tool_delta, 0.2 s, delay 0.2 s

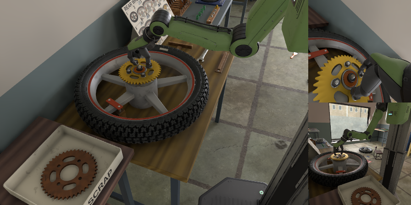R -92 601 849, 5 100 9, -91 0 42, 30, tips 18 12 125, 18 70 125, 6 44 74, -10 40 66. Base. Camera 777, -4 70 71, 100 6 0

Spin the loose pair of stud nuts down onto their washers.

R480498504499496501499t495506499i496513500m500500500r500500500 B500500499
